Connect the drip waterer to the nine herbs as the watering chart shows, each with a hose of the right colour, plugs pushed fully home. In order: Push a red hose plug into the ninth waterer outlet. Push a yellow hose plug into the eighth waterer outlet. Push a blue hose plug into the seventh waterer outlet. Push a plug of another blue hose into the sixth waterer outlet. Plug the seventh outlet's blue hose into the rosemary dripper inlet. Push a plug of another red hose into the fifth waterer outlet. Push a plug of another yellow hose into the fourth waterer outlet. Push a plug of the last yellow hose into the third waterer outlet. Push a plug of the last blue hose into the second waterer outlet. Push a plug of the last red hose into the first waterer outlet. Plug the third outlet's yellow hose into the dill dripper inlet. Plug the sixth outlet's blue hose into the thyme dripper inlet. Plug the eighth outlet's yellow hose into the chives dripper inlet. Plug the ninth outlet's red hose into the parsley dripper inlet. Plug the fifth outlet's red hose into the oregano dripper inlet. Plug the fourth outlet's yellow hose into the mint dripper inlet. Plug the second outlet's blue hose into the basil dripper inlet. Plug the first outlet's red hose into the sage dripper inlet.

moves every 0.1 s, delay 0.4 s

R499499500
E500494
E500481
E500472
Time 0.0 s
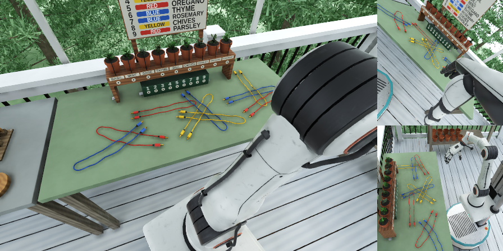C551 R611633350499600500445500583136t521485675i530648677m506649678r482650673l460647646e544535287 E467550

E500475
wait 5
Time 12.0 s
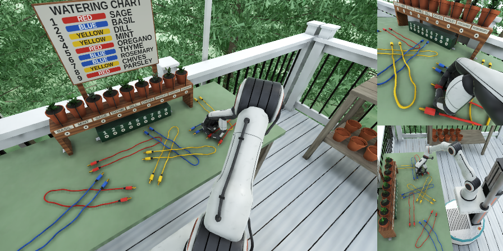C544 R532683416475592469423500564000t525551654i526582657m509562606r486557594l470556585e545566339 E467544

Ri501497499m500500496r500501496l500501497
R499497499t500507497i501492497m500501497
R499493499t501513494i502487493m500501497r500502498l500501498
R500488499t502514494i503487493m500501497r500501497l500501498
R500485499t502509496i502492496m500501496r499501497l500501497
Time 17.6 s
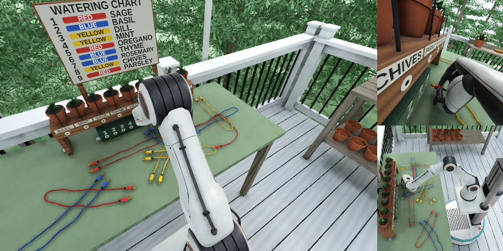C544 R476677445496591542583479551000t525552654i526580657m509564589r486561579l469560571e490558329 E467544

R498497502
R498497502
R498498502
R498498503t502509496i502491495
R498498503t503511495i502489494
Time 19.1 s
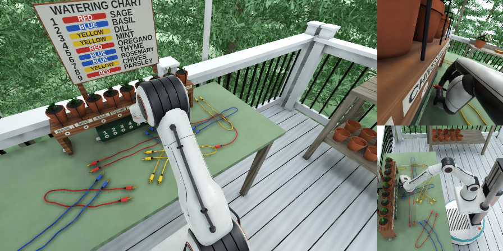C544 R472676449497590543583479551000t525552654i526579656m509564589r485561579l469560572e489561331 E467544

R504500495501499501500t500498500i499502500l501500500
R507500491503498502500t500497499i500503499
R509500489504497502500t500498500
R508500490503497502500i500503500m500499506r501497504l501497503
R505500494m500499508r501496505l500498503
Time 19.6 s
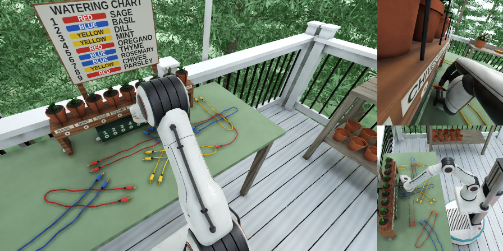C544 R472676449497590543583479551001t524550654i526581657m509564589r485561579l468560572e489561331 E467544

R502499497501500501500m500500508r500498509l500499506
Rm500500508r500499507l501499504
Rm500500503r500500504l502497505
Rt500503500i500498500m500499506r500500506l501498507
Rt500505500i500495500
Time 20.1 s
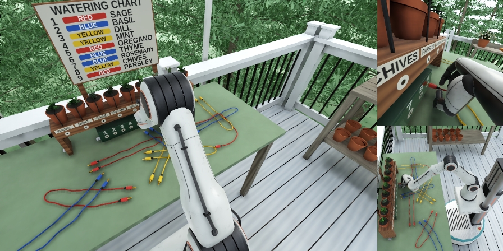C544 R475677445492588547582479554005t524547654i525586656m509563594r486558583l469557574e492557328 E467544

Rr500500503
Rt500503500i500495500
Rt500502500i501495500
Rt500503500i501495500
Rt500503500i501495500
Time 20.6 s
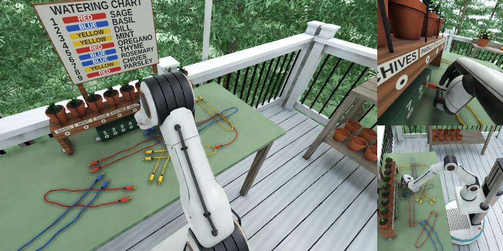C544 R475676445491588548582479554001t524550654i525584657m509562604r486557594l469555584e492557328 E467544

Rt500504500i500496500
Rt500504500i499500500
R499499501t500502499i500497498l501500499
R498499503t501504498i501494497m500500498r500500497l501501497
R496498504t501503498m500500496r500500496
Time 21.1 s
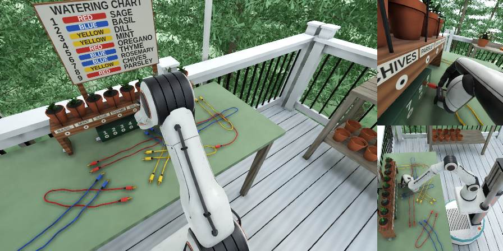C544 R475676445491588548582479554000t524555654i527577657m509562605r486557594l469555585e492557328 E467544

R494498505t502504498m500500496r500500496l500501497
R492497506t502505497i501494497m500500496r500501496l500501497
R491496508t502506497i501493497m500500496r500501496l500501497
R491497510
R492498509t502507496i502492496m499501496r499501497l500500498
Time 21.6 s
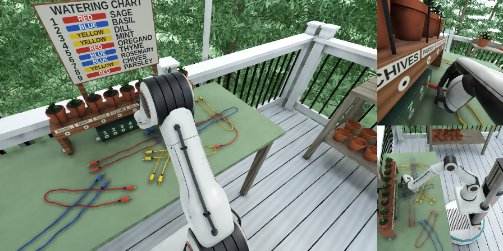C544 R475676446492588547582479553000t523555655i526576657m509562603r486558591l470556582e491557329 E467544

R493499507
R494500507t502509496i502491496m500500497r500501497l501501498
hold
R493500507t502510496i502490496m500500498r500501498l501501498
hold
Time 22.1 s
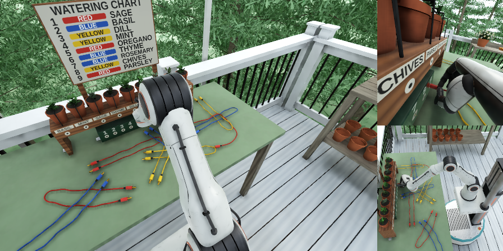C544 R473676448492588547582479553000t524555655i526576657m509562597r486559586l469557578e490558330 E467544

Rt502511495i502489495m500501498r499501498l500500498
R494500507i501489494m500501498l500500498
R497500503t501506496i500494496m500500502r500499501l501499501
R501500498t501496499i499505499m500499507r500499503l500499502
R502500497t501490500i499512500m500496509r500499507l501498508
R503496497t500489501i498513501m500499509r500499505l500499505
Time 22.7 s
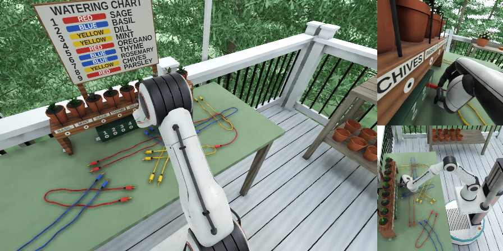C544 R473676448492587548583479552000t524555655i527576657m509563593r486560582l469558575e490558330 E467544

R503480494499498500500i499508501m500501507
R506465492499496501500m500501503r500500503l500500502
R519463494498493502500m500501502r500500503
R532471501497491502500i500499500r500500503l501500502
R539483516497490503500r500500502l501500502
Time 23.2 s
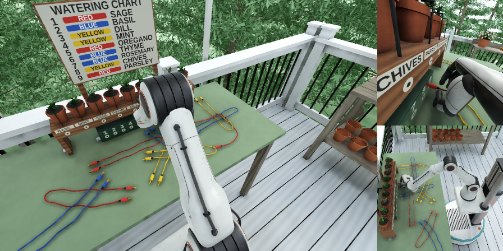C544 R474675446491588547582479554008t524546654i525589657m509561603r486558588l469556581e492557328 E467544

R539491530498490503500r500499502
R538497535498490502500l501499501
R538497535498491502500r500499501
R533498530498492502500
R527498525499493502500
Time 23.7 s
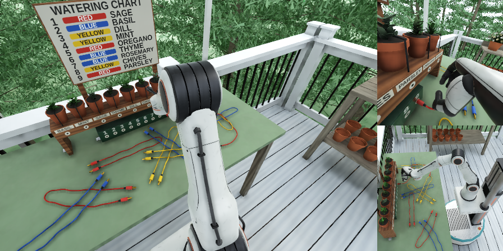C544 R485661448482589543574484565010t524544655i525589657m509562605r486558592l470556583e504547320 E467544

R524498523499495501500
R520498520499496501500
R516497516500496501500
R514497513500497501500
R514498513500497500500
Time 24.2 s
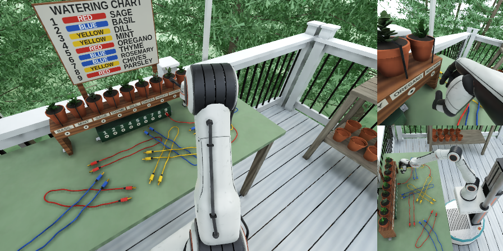C544 R504661466471590533562491578010t524544655i525589657m509562606r486557594l470555584e514551328 E467544

R514498513500497500500
R515499513499497501500
R515499514499496501500
R516500514500496500500
R516501514500496500500
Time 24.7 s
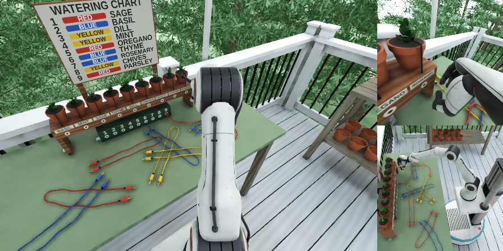C544 R512660475468590529556493583010t524544655i525589657m509562606r486557594l470555584e519556334 E467544

R517501515499496501500
R521503519499494501500
R526506525499493501500
R528514527498492501500
R522527521499493501500
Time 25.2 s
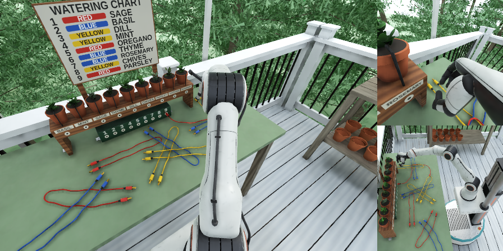C544 R519661482465590525550496586010t524544655i525589657m509562606r486557594l470555584e524562341 E467544

R515531513500495501500
R506518505
R502503501
hold
hold
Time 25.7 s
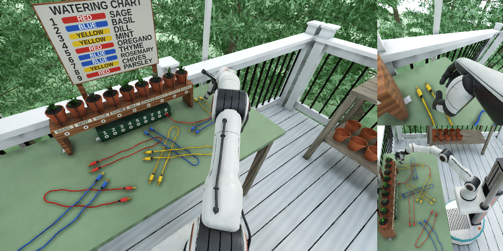C544 R531668494461591516538501592010t524544655i525589657m509562606r486557594l470555584e532582353 E467544

hold
hold
R498498498
hold
hold
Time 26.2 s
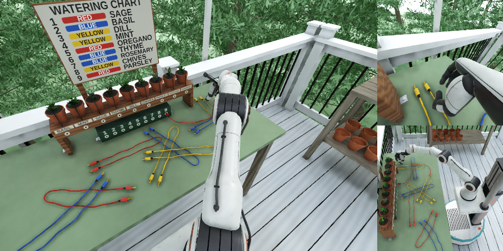C544 R533673496460590516537500593010t524544655i525589657m509562606r486557594l470555584e534587355 E467544

hold
R490504504500502500500t500497500i499503499
R480509510500504500500
R474512513500505500500i500503500
R477511513500505500500t500499500
R487511507
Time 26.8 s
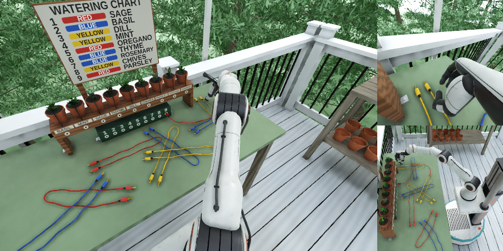C544 R533673496460590516537500593010t524544655i525589657m509562606r486557594l470555584e534586355 E467544

R496512501
R500509499
R500506498
R500502499
hold
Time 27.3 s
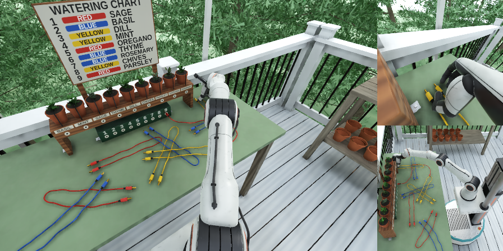C544 R522680502461590517543502590015t524541655i525593657m509562606r486557594l470555584e528594359 E467544

hold
Rt500504500i500497500
Rt500506500i500495500
Ri500495500
Ri500495500
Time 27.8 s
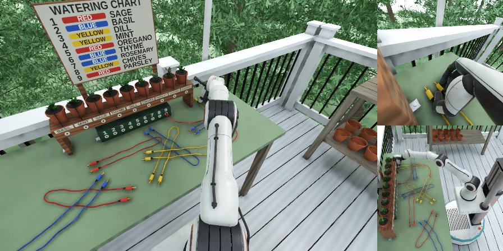C544 R522683502461590518543501590015t524541655i525593656m509562606r486557594l470555584e528596360 E467544

Ri501495500
Rt500502500i501495500
Rt500503500i501495500
Rt500499500i500495500
Rt500502499i500498499m500500499
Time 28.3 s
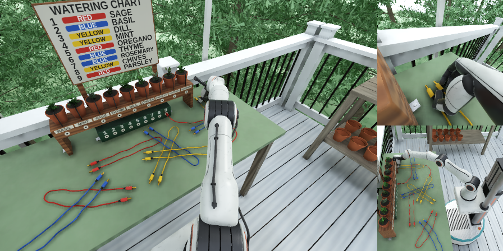C544 R523683502461590518543501590007t524546655i525587657m509562606r486557594l470555584e528596360 E467544

Rt500505499i500496498m500499495r500500496l500501497
Rt500504499i500498498l501500496
Ri500498499m500500495r500500496l501500496
Rm500500496r500501496l500501497
Rm500501497
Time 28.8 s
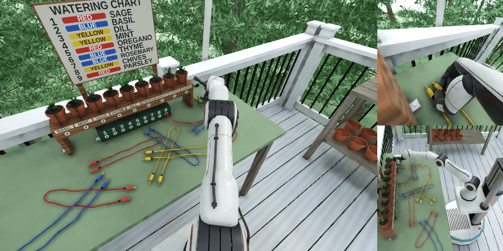C544 R523683502461590518543501590004t524547655i526581657m509562606r486557594l470555584e528596360 E467544

Rl500501498
Rt500503499i500497499r500501499
Rt501505498i501495498m500500497r500501497l500501498
Rm500500496r500501496l501501497
Rt501506498i501495498m500500496r500501496l501501497
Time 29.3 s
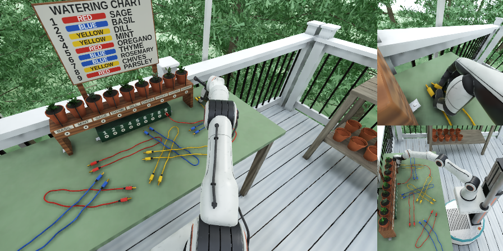C544 R522683502461590518543501590001t524549654i526581656m509562598r486558587l470557579e528596360 E467544

Rm500500496r499501497l500501497
Rm500501497r499501497
Rm500501497r499502498l500501498
hold
hold
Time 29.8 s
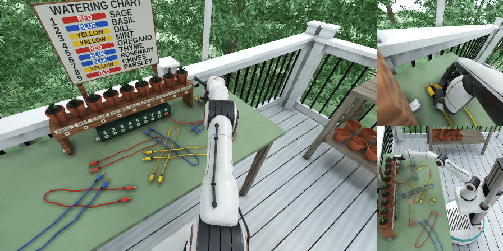C544 R523683502461590518543501590000t525550654i526579656m510563593r486559583l470558575e528596360 E467544

R500495499t500507498i501493497
R500490499
R500485499t501508497i501492496r500501499
R500483497
R499472489
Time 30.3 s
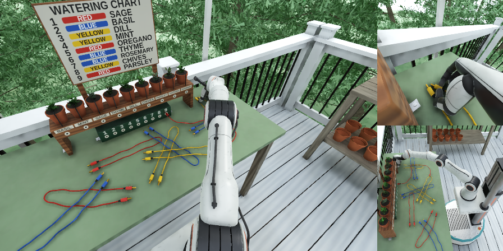C544 R523683502461590518543501590000t525550654i526579656m510564589r485561580l469559572e528596360 E467544

R497461480
R496459469t502510496i502490495
R495466460t502512495i502489494
R494469456t502513494i502487493
R493470455t502515493i503486492
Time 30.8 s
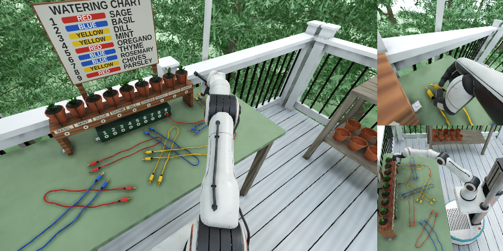C544 R522673499461590519544501590000t524551654i526579656m510564589r486561579l469559572e528589357 E467544

R491473455499500500500t502517492i503484491
R488477455
R485485463499502500500t503517491i504483490
R484493471500504499500
R484497474500505499500
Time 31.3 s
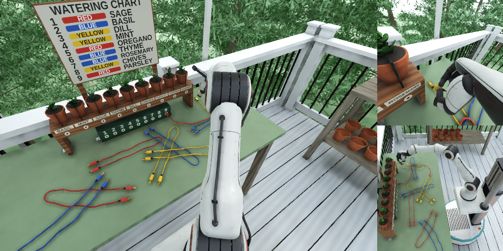C544 R520656480461590520544499590000t524551654i526579656m510564589r486561579l469559572e526561340 E467544

R485497476500505499500
R486498479500504499500
R486499482500503499500
R487500483500503499500
R486500482501504499500t502516492i503485491
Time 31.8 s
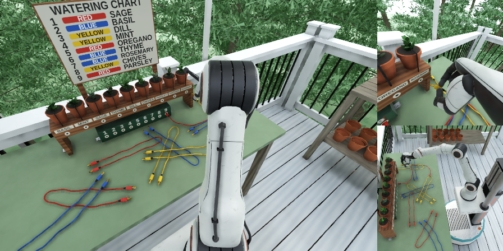C544 R513649461464590525551497586000t524551654i526579657m510564589r486561579l469559572e522547323 E467544

R487499482501504499500t502512494i503488493m500501499r500500499
R485500481501504499500
R484501479501505499500i502488494
R483501478501505499500i501488493
R483501477501505499500t502514493i502486492
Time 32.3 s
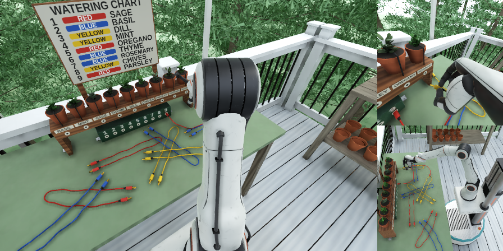C544 R507648452467590529557495582000t524552654i526579657m510564589r486561579l469559572e518542314 E467544

R475507473502507498500t503516492i503485491
R466515471503509498500t503517491i503483490m500500501
R461525477503510498500
R461532486502510497500
R461538492501510497500
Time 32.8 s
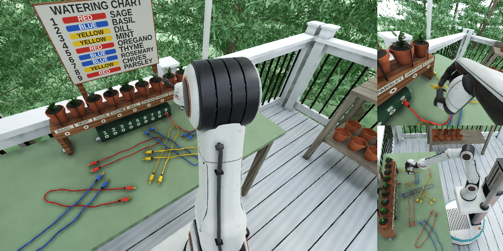C544 R498649440473589535565490575000t524552654i527579657m510564588r486561579l469559572e515539306 E467544

R462539496502510497500
R466538505502509498500
R472535513501507498500
R484522511
R495507503
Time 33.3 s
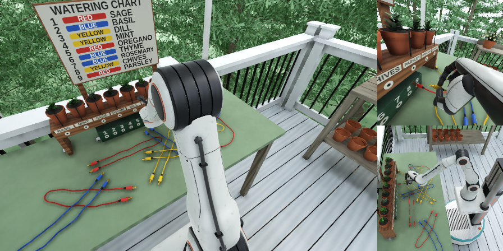C544 R478664431485588545577482561000t524551655i529578657m510565589r486561579l469559572e502543311 E467544

hold
Rt503516492i500485491
R500499500t502512494i499489493m500500499
Rt502508497i499492496l500501499
Rt502508496i501493496
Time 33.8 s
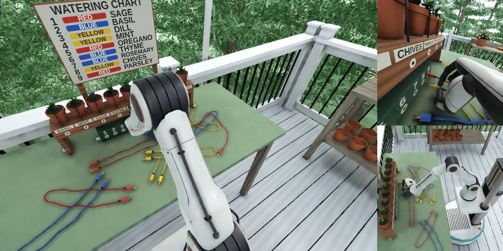C544 R468676435492588547582479554000t524551655i529578657m510564589r486561579l469559572e489555323 E467544

R500499501l501500500
R497498507497499498500l501499501
R494498512495498497500
R494498511497499498500i501492496m500500501
R496499508
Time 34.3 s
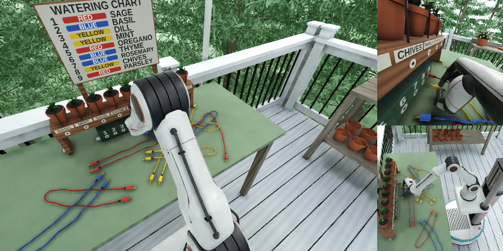C544 R468676435491588547582479554000t524551655i526578657m510564588r486561579l468560571e489554323 E467544

R496499506500500500500
R497499504
R498499503
R499498502
R499498502
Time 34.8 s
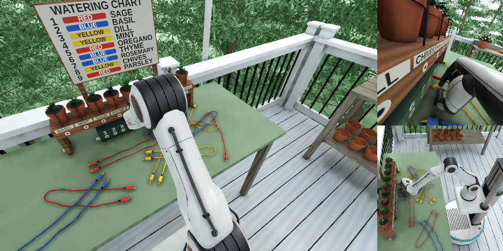C544 R465676441494590543580479556000t524551655i526579657m510564589r486561579l469559572e488557326 E467544

R498498502
R498499503t502510495i502490494
R497498503t502512494i502488493
R497498504t503514493i503487492
R496498504t503515492i503485491
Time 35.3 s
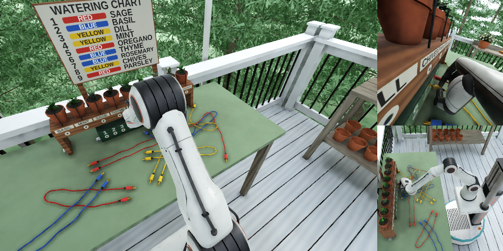C544 R464676442494590542580479556000t524551655i526579657m510564589r486561579l469559572e487558327 E467544

Rt504517491i504483490
hold
hold
R499499500t502512495i502489494
R500499499t501503499i501497499
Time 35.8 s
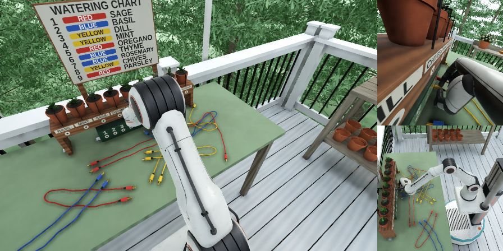C544 R463676444494590542580479556000t524551654i526579657m510564589r486561579l469559572e486559328 E467544

Rt500499500i500501500
Rt500498500i500502500
R503500495502500501500t500497500
R506500491503501502500t500497500i499502500
R507500489504501502500t500497500i499506500m500499504r500499502l500499502
R506500490503501502500t500499500i499506499m500499508r501495505l501497507
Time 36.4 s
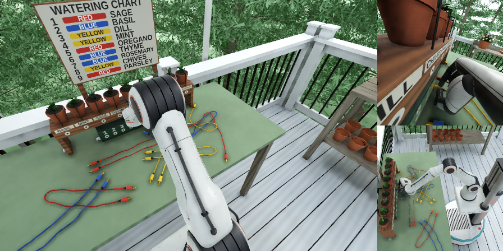C544 R463676443494590543580479556000t524551655i526580657m510564589r486561579l469559572e487559328 E467544

R504501494t501500500i500503499m499499508r500497508l501498505
R502500498501500501500m499500508r500499505l502497505
Ri500499500m500499507r500500503l501498504
Rm500498505r500500503l501498504
Rm500500503
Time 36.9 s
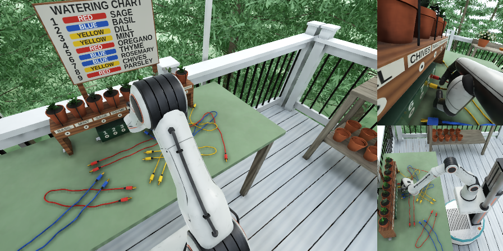C544 R466676439491588547581479554006t524547655i525587657m510563595r486558583l469557576e488556326 E467544

Rm500500502r500500503l500500502
R501499500r500500503l500501502
R502499500r500500503
R502499500r499500503l500501502
hold
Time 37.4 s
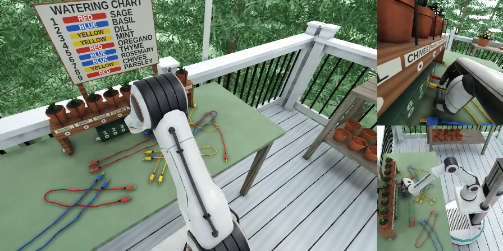C544 R466676439491587548581479554005t525548655i525586657m509561604r486557589l470554582e488556325 E467544

Rr500500501
Rl501500500
Rt500504500i501496500
Rt500505500i501495500
Ri501495500
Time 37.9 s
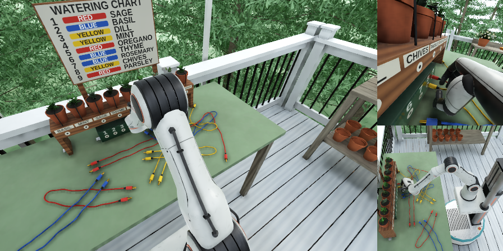C544 R466676440491587548581479554005t525548655i525586657m509561605r486557594l469555585e488556325 E467544

Rt500503500i500495500
Rt500503500i500495500
Rt500503500i500495500
Rt500504500i501495500
Rt500499500i500499500
Rt501504498i501496498m500500499r500500498l500500498
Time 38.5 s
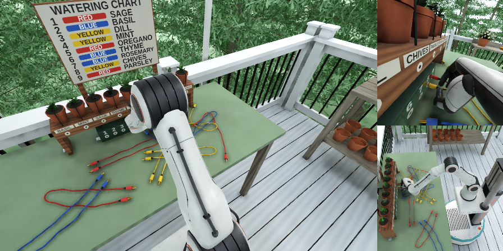C544 R466676440491587548581479554000t525553655i526580657m509562605r486557594l470555585e488556325 E467544

Ri501495497m500500497r500500496l500501497
R500499500t500504498m500500496l500501497
R499499502m500500496r500501497l501501497
R497498503t500505498r500501497
R495497505i500495498m500500497l500500498
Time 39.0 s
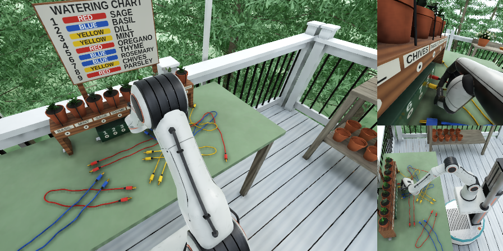C544 R466676440491587548581479554000t524554655i526576657m509561605r486557594l470555585e488556325 E467544

R494497506500500500500t502506498i501494497m500501497r499501497l500500498
R492496507
R490496509t502507497i501493496m500500497r500501497l500501498
R490496510
R490497511t503508496i502491496m500500497r500501498l501501498
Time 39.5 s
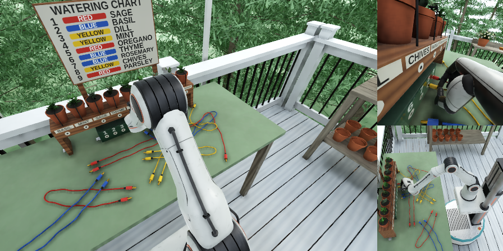C544 R466676440491587548582479554000t523555654i527576657m509562600r486558588l470557580e488557326 E467544

R491499510
R493500508t503509496i502490495m500501498r499501498l501500498
hold
R493499508t503511495i502489495m500501498r500501498l500501498
hold
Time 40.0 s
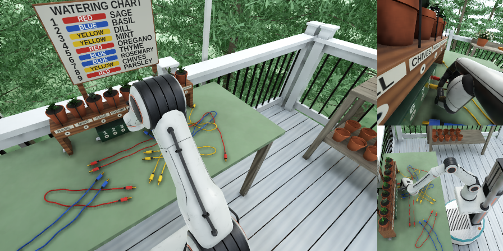C544 R465676441492588547582479553000t523555654i526577656m510562595r486559585l469558577e487558327 E467544

Ri502488494m500500498r500501498l500501498
R494499506i502489495l500500499
R499499502t502504497i501496497m499500503r500499502l501499502
R502499499t502494500i500507499m499499507r500497509l501497507
R502499499t501489500i498512500m500498512r500498507l501497509
R502494498t500489501i498513501
